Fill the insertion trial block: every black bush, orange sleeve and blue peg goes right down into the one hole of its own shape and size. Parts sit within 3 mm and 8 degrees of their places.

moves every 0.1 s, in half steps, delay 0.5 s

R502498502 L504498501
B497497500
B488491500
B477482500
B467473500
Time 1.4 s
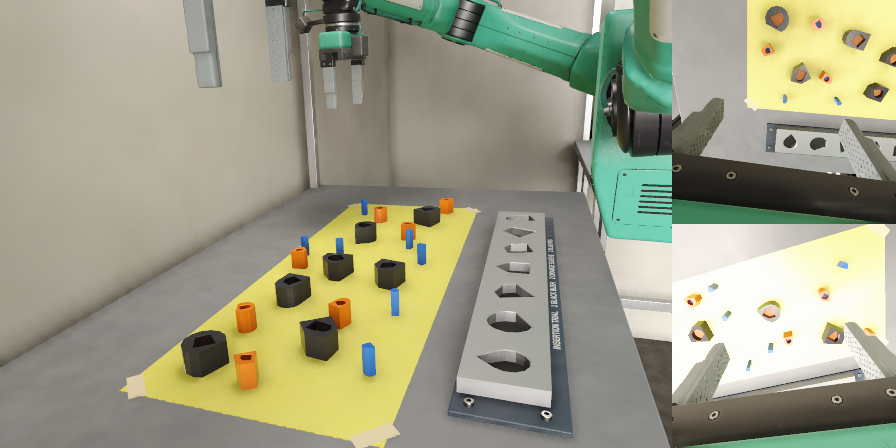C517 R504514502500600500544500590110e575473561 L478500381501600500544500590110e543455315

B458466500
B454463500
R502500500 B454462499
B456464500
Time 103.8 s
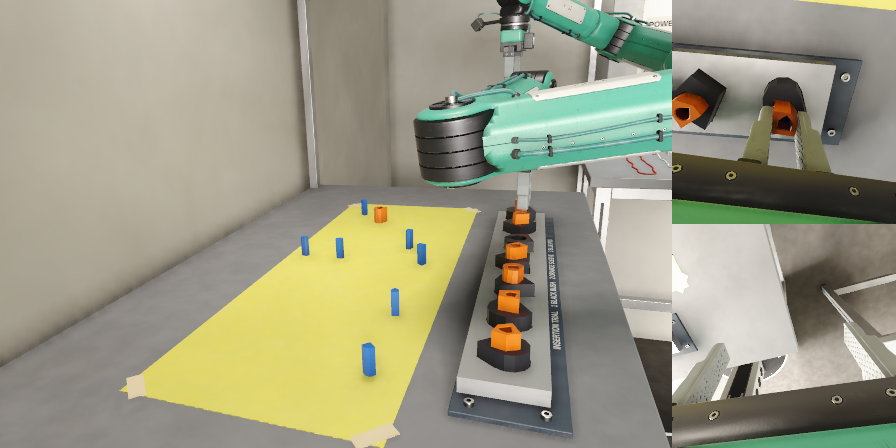C517 R609514575500600500544500590110e690489607 L589567491500600499546501589021e538521414

hold
hold
L498494500
L490476504500506500500
L475460508500512500500
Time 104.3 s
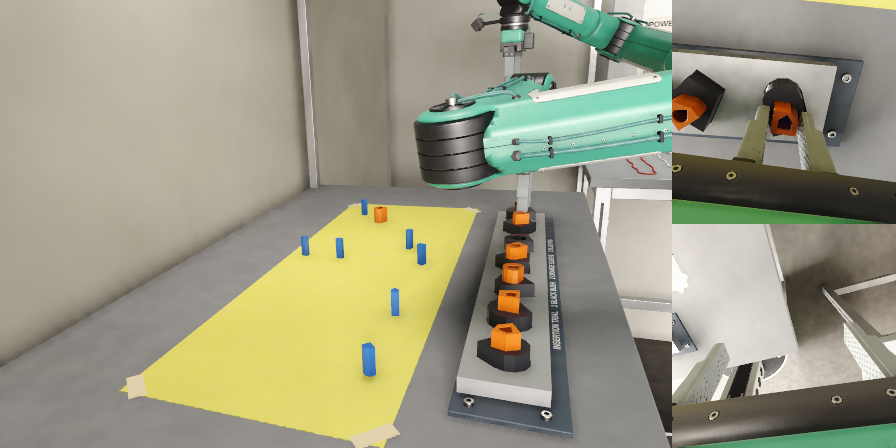C517 R609514575500600500544500590110e690489607 L589568491500600499546501589027e538522414

L441460520500526500500
L408474534500540500513
L391490541500548500500
L383498542502550500500e500486502
L383504542502550500500
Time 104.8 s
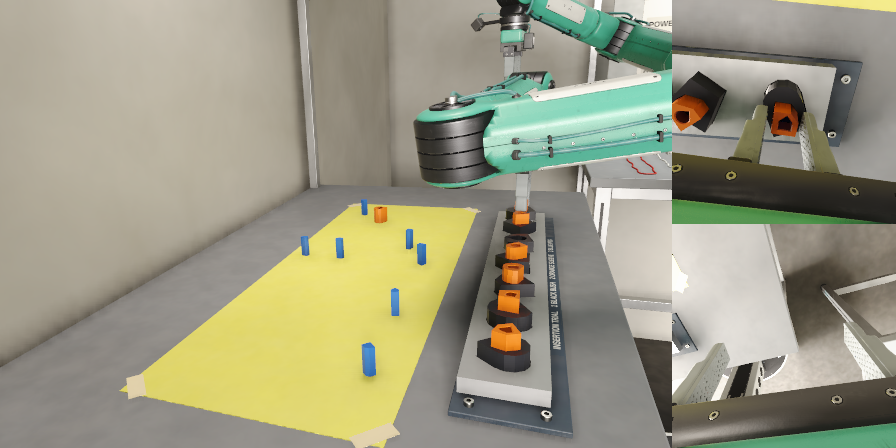C517 R609514575500600500544500590110e690489607 L588566491500600499547501588031e537521414

L383506542502550502500
L384510544500552502500
L384508544500550502500
L389512541500548502500
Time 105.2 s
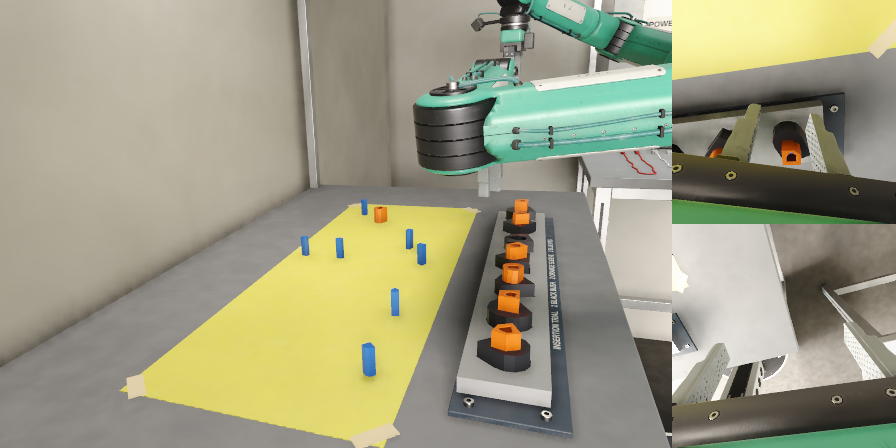C517 R609514575500600500544500590110e690489607 L574561497500600499565501576044e537517413

L397514538502546502500
L422518528502534502500e510500537
L448522517503522504500e507500529
L477516508501512504500
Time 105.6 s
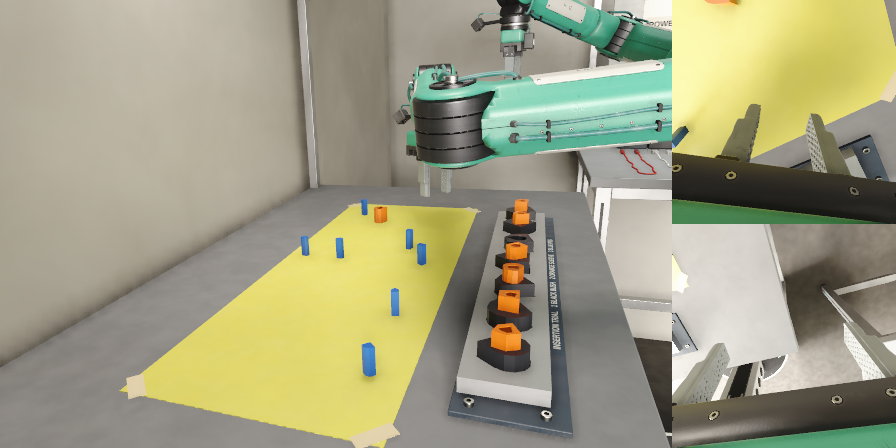C517 R609514575500600500544500590110e691488607 L549562507501600499588500548044e537515416

hold
L500498498
hold
hold
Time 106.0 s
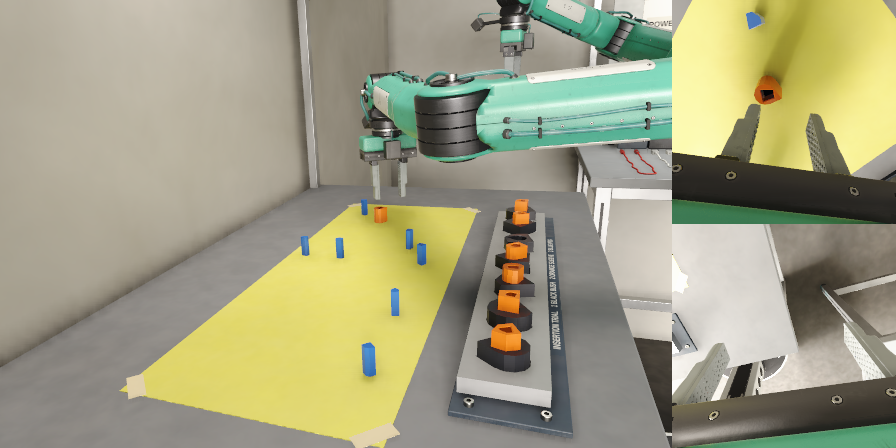C517 R609514575500600500544500590110e691488607 L526565516501600499599499515044e539515424

L502512498
L502526498
L502528498
L502522498
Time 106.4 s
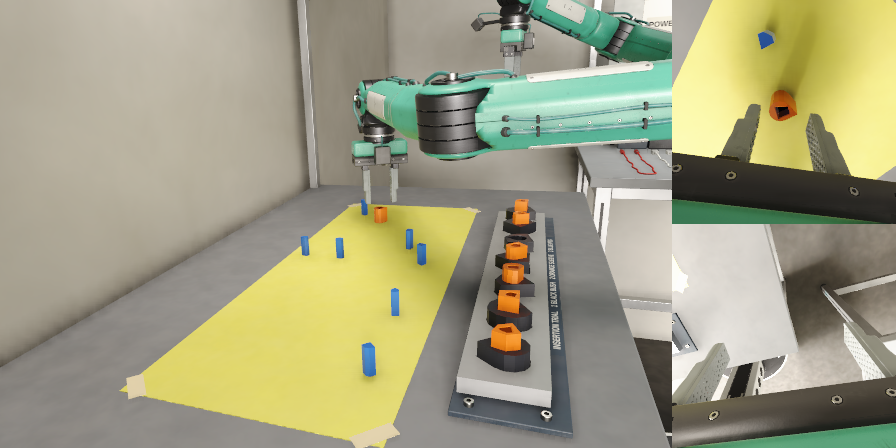C517 R609513575500600500544500590110e691489607 L522567518500600499600500508044e540514426

L502514498
L502506498500500500460
L502500498500500500460
L501500496500500500464
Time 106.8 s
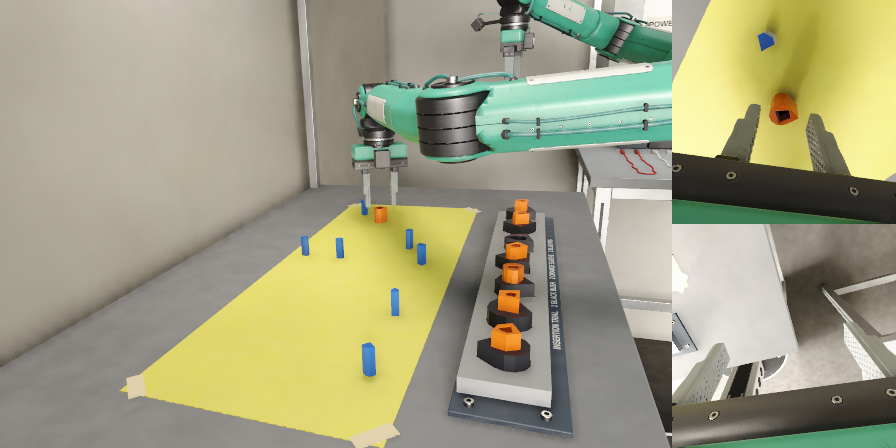C517 R609514575500600500544500590110e691489607 L522569518500600499600501508044e540516426

hold
L501496496502502500500
L508482488502516500500
L518466475500534500500
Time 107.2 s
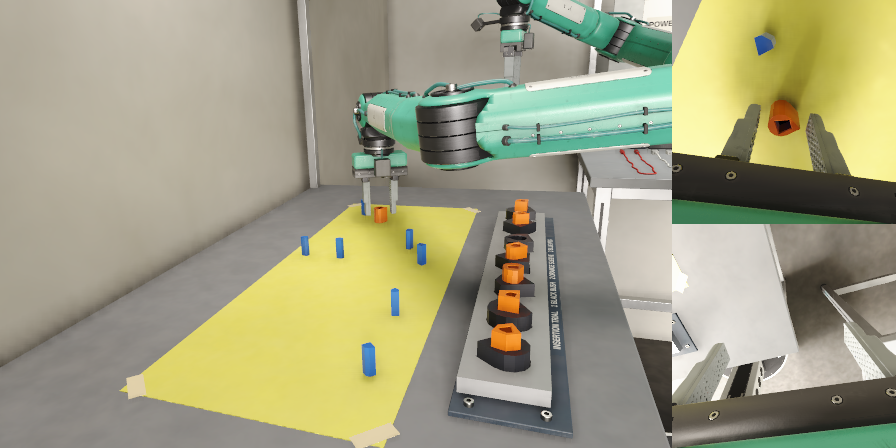C517 R609514575500600500544500590110e691489607 L521574518500600499600501508044e540518426

L531464456500562500500
L543474442500584500500e485486446
L548482435500596498500e487490435
L550484435498600498500e490490441
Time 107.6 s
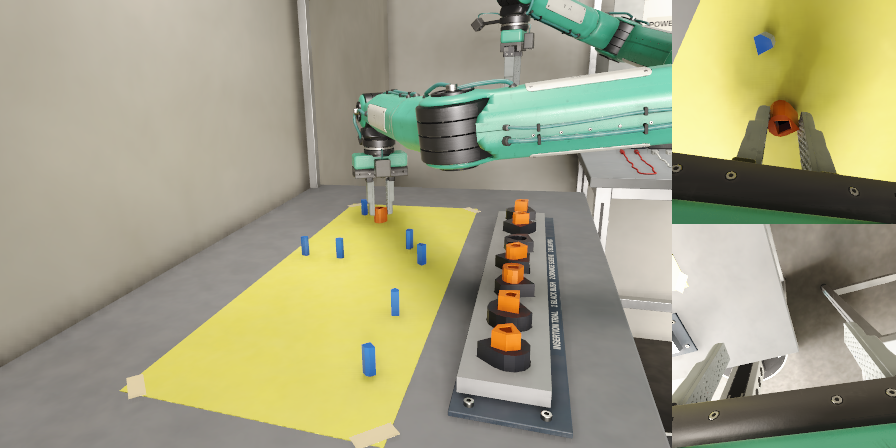C517 R609514575500600500544500590110e691489607 L522574518500600499600500507027e540518426

L552484434500602498500
L550488435500600500500
L549488433500602500500
L549490433498600498500e498494441
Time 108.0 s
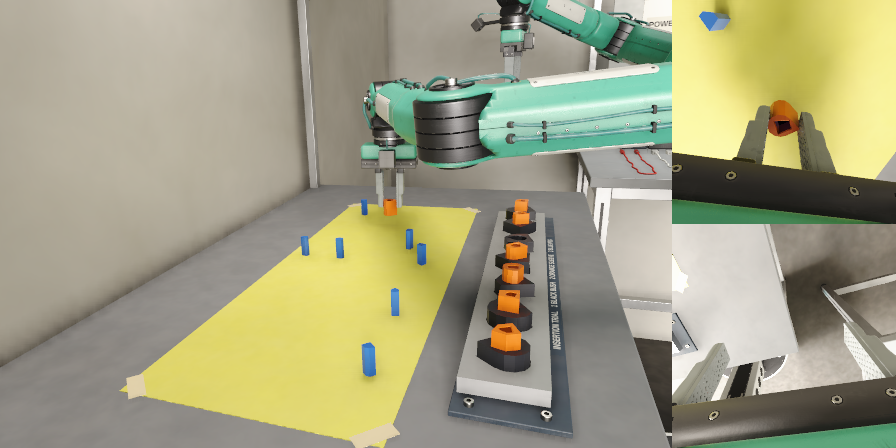C517 R609514575500600500544500590110e690489607 L526568511499600500597501474027e537515416

L551490432498600498500e500494441
L552488434500600500500e502496441
L550488435500600500500e503494447
Re494504499 L549490433500600498500e505494444
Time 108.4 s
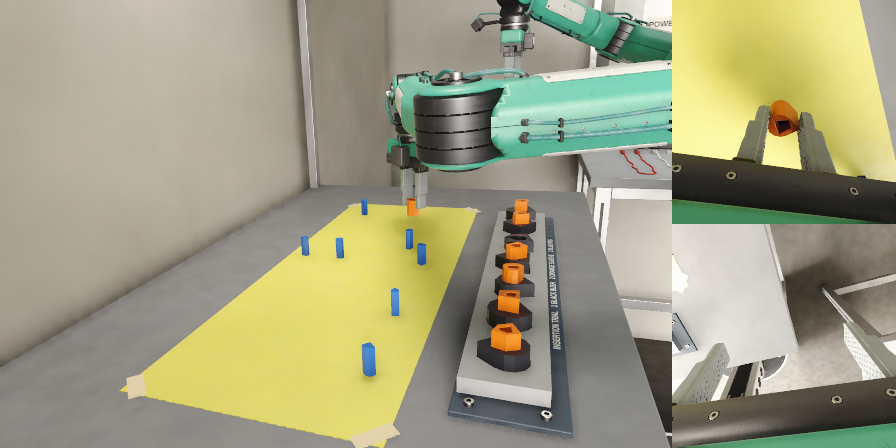C517 R609514575500600500544500590110e691489607 L537565498500600500554500416027e535514402

L550490435500598498500
L549486433500600500500
L549492433500600500500
L548492435500600498500
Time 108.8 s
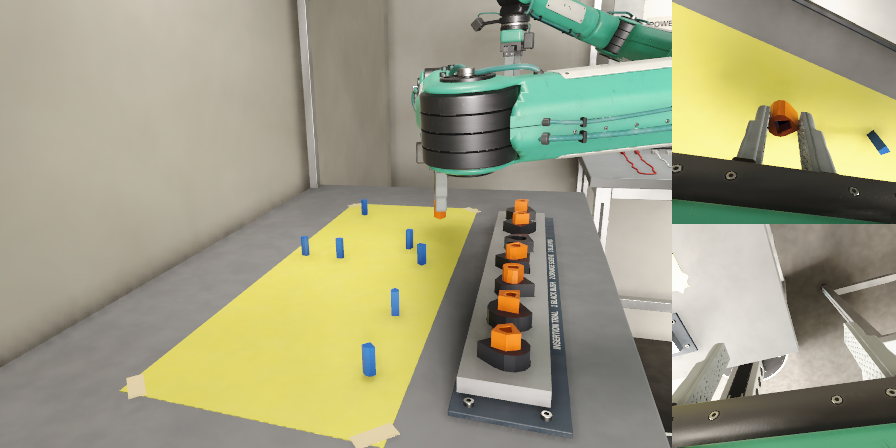C517 R609513575500600500544500590110e691488607 L548563482500600500475500403027e535513390

L548494437500598498500e514498449
L547496441500590500500e513504455
L533500458500562500500e511538472
Le505544493
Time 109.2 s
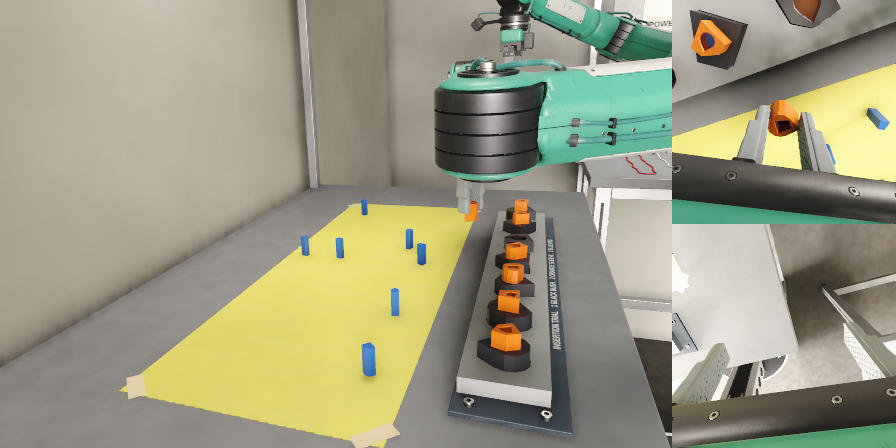C517 R608513575500600500544500590110e691489607 L557561470500600500421500438027e537512378

hold
L502502500498500500500
L502496500
hold
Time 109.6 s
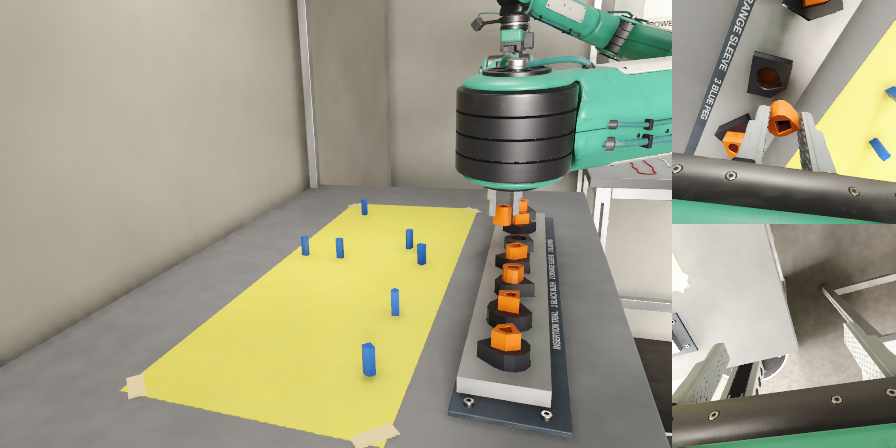C517 R609513575500600500544500590110e690488607 L568559455500600501401500514027e540512367

L500498500
L489502516502490500500
L472506539502478500500
L458510564500468500500
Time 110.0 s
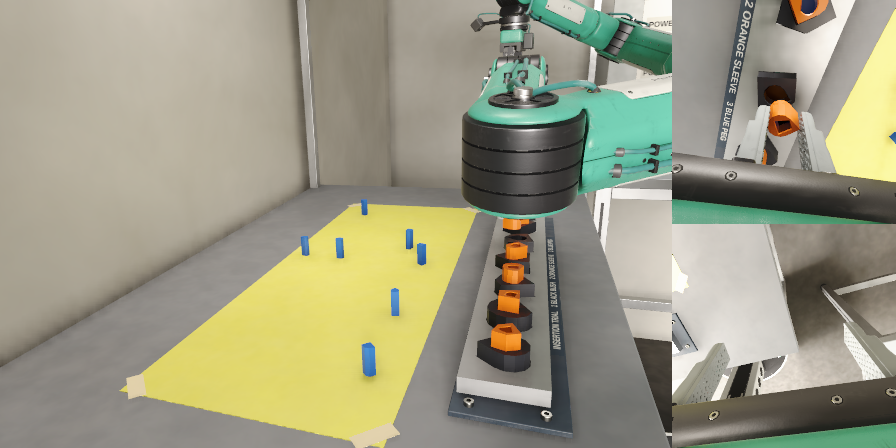C517 R608514575500600500544500590110e690489607 L570560453501600500403501525027e540517366

L449512582500460500500
L444512589500456502500
L444514587500456502500
L447520582502458502500
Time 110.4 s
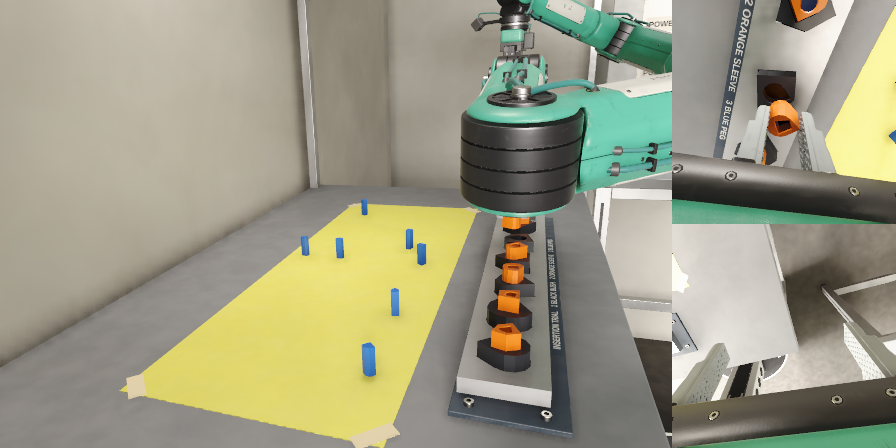C517 R609513575500600500544500590110e690489607 L569560454501600500403501523027e540517367

L450526576502462502500
L463532557502470502500
L479536532500482502500
L492530512500492502500
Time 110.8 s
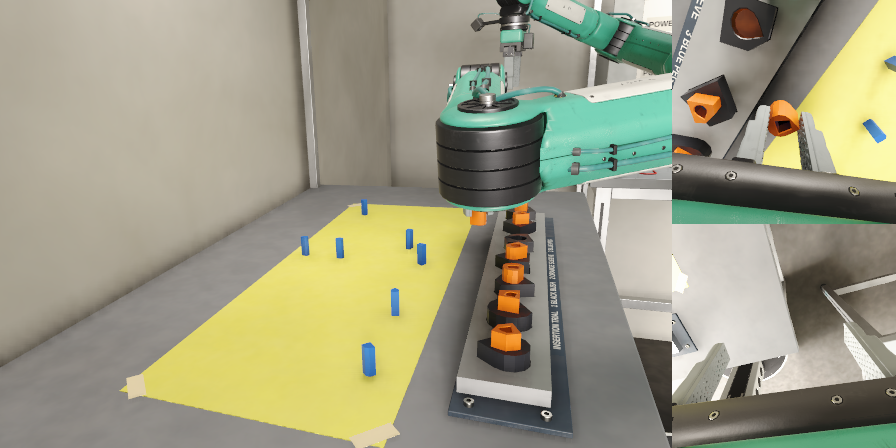C517 R608514575500600500544500590110e690489607 L560562468501600500400501499027e537519381

L498518502
L500510498
L500506498
hold
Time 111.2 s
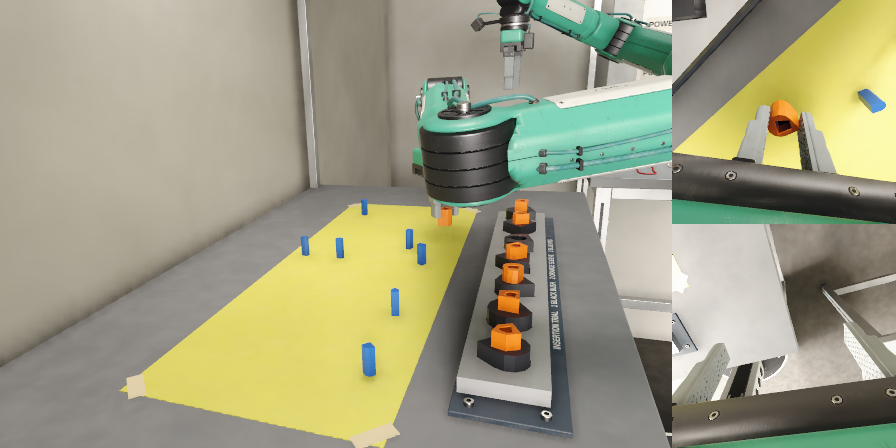C517 R609514575500600500544500590110e690489607 L549568487501600500405501468027e536522394

hold
hold
L502498498500500500510
hold
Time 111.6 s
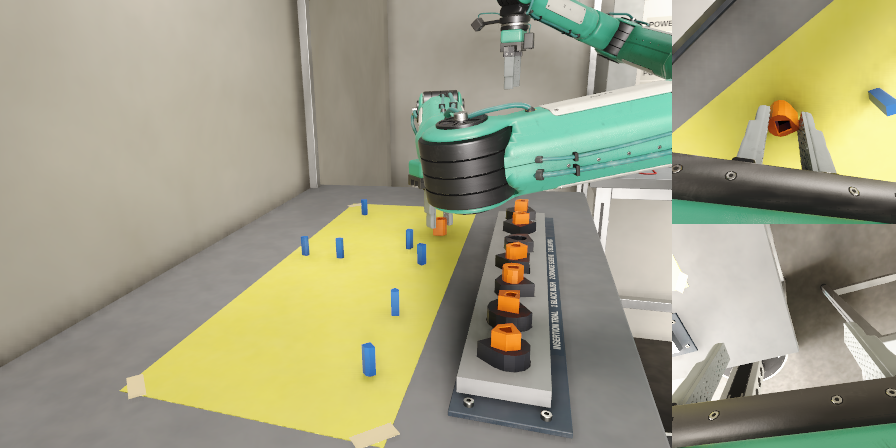C517 R609513575500600500544500590110e690489607 L548573489500600500406500465027e536525396

hold
hold
L502490498500496500500
L502468498500490500500
L502454498502472500500e498478500
